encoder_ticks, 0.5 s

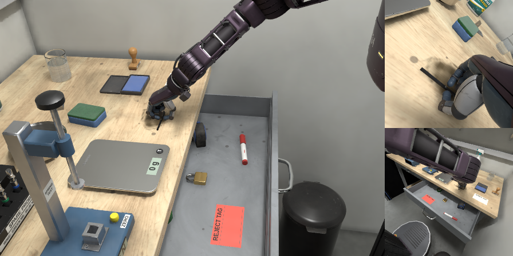R joints 61 40 -103 64 38 -26 66, 581 -248 150, 0 0 -100, 100 0 0, 3, tips 14 28 90, 15 50 91, 5 36 63, -8 34 55, -18 32 50. Torso joints 854. Camera 310 599 786, 17 -78 -60, -98 -18 -4
2743,2499,880,2777,2477,1753,2794,3,14,28,90,15,50,91,5,36,63,-8,34,55,-18,32,50,854

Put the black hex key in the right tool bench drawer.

2741,2497,878,2774,2478,1754,2792,3,14,25,90,16,43,91,5,37,62,-9,34,55,-18,32,50,854
